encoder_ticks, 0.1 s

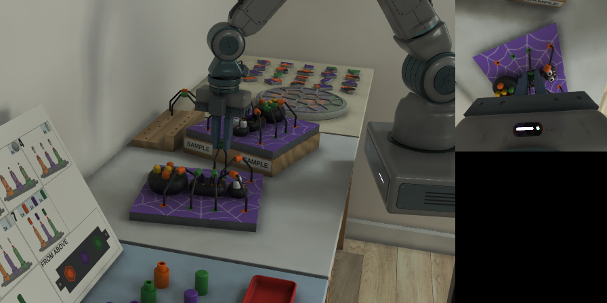R joints -15 30 -2 110 1 41 121, 522 116 914, -1 0 -100, -95 31 0, 12. Torso joints 520. Base. Camera 465 1450 1419, 3 -93 -36, -100 -5 5
1873,2389,2030,3298,2059,2509,3428,12,520,0,0,2048

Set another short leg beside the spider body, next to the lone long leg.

1873,2394,2030,3299,2059,2504,3428,0,520,0,0,2048
